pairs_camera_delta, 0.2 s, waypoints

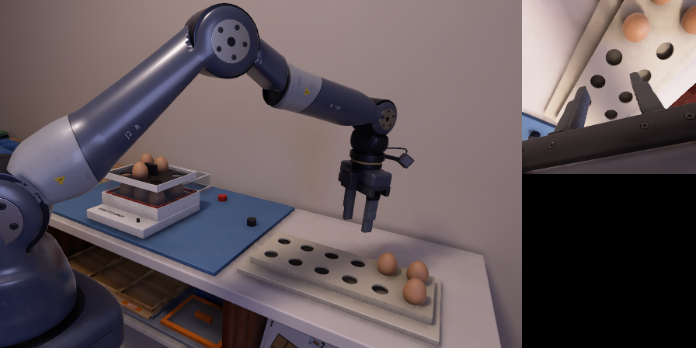R 208 99 727, -6 96 29, 36 29 -89, 56. Base. Camera 426, 6 -95 -29

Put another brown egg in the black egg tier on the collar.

position x=+63 y=+39 z=-25 rotation rx=-0.1 ry=+0.1 rz=-0.3 | base forward=+0 left=+0 turn_left=+0.0
